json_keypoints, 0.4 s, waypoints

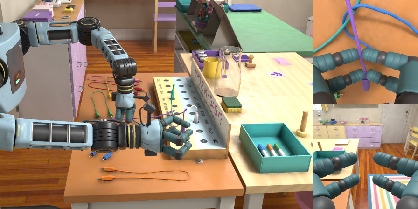R 643 -458 226, 100 0 0, 0 -100 0, 19, tips 19 -18 109, 19 18 109, -19 18 109, -19 -17 109. L 482 -5 22, 0 1 -100, -22 -98 -1, 1, tips 19 2 108, 19 -15 107, -19 -9 109, -19 8 109. Base. Camera 461 -1283 696, 9 90 -42, 100 -9 2
{"right": {"points": [523.0, -458.1, 225.4, 643.0, -438.6, 225.5, 642.9, -478.0, 225.5], "thumb": [18.6, -18.0, 108.8], "index": [18.6, 17.6, 109.0], "middle": [-18.6, 17.7, 108.9], "ring": [-18.6, -17.3, 108.6]}, "left": {"points": [481.9, -5.3, 141.8, 479.4, -14.7, 21.8, 484.0, 5.6, 21.9], "thumb": [18.6, 1.7, 108.4], "index": [18.6, -15.4, 106.9], "middle": [-18.6, -8.9, 109.4], "ring": [-18.6, 8.4, 108.8]}, "base": [0.0, 0.0, 0.000]}

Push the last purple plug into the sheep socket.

{"right": {"points": [522.4, -457.8, 225.6, 642.5, -438.5, 225.8, 642.4, -477.6, 225.8], "thumb": [18.6, -17.0, 109.4], "index": [18.6, 16.9, 109.1], "middle": [-18.6, 16.8, 109.1], "ring": [-18.6, -16.4, 109.0]}, "left": {"points": [480.1, 17.0, 209.9, 478.6, -13.9, 93.5, 484.8, 4.8, 90.2], "thumb": [18.6, -0.4, 106.7], "index": [18.6, -13.0, 106.2], "middle": [-18.6, -2.9, 105.4], "ring": [-18.6, 3.0, 105.3]}}
